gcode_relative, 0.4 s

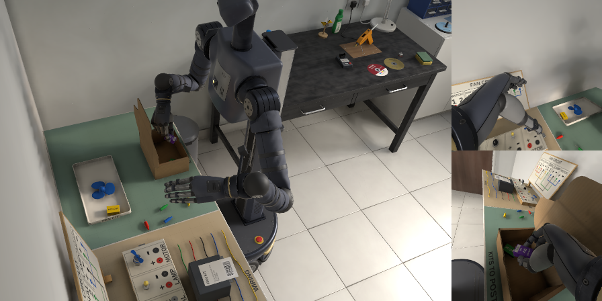R 311 -38 118, -13 27 -95, 60 79 14, 12, tips 17 28 124, 15 65 125, 7 45 64, -10 43 57, -22 41 52. L 421 423 363, 39 -57 -72, -88 0 -47, 96, tips 15 12 123, 21 -106 124, 4 -106 125, -13 -107 122, -28 -104 102. Base. Camera 719 1185 1366, -34 -61 -71, -91 41 8

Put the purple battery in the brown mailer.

T1 G91 G1 X0.3 Y-0.3 Z-47.5 A0.0 B0.0 C0.0 S0.0
